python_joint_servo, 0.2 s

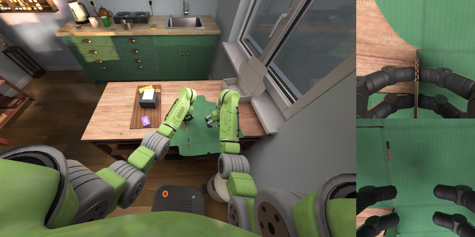R joints 0 0 51 61 126 142 23, 539 -192 851, 3 3 -100, -21 98 2, 40, tips 19 -28 131, 18 28 131, -18 28 131, -18 -28 131. L joints -22 20 39 41 138 116 -94, 592 4 815, 10 2 -100, 22 -98 0, 0, tips 18 7 130, 18 -6 130, -18 -6 130, -18 8 130. Torso joints 682. Base. Camera 105 6 1518, 57 5 -82, 9 -100 0
right.servo_j([0.002, -0.004, 0.890, 1.069, 2.201, 2.481, 0.393])
right.gripper.move(0.040)
right.move_thumb(0.019, -0.028, 0.131)
right.move_index(0.018, 0.028, 0.131)
right.move_middle(-0.018, 0.028, 0.131)
right.move_ring(-0.018, -0.028, 0.131)
left.servo_j([-0.388, 0.341, 0.673, 0.722, 2.406, 2.031, -1.648])
left.gripper.move(0.000)
left.move_thumb(0.018, 0.007, 0.130)
left.move_index(0.018, -0.006, 0.130)
left.move_middle(-0.018, -0.006, 0.130)
left.move_ring(-0.018, 0.008, 0.130)
torso.move(0.682)
base.move(0.000, 0.000, 0.000)

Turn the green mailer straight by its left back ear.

right.servo_j([-0.005, 0.015, 0.873, 1.081, 2.194, 2.488, 0.482])
left.servo_j([-0.374, 0.442, 0.601, 0.656, 2.450, 1.957, -1.707])
left.move_thumb(0.018, -0.005, 0.120)
left.move_index(0.018, 0.015, 0.114)
left.move_middle(-0.018, 0.016, 0.113)
left.move_ring(-0.018, -0.015, 0.113)
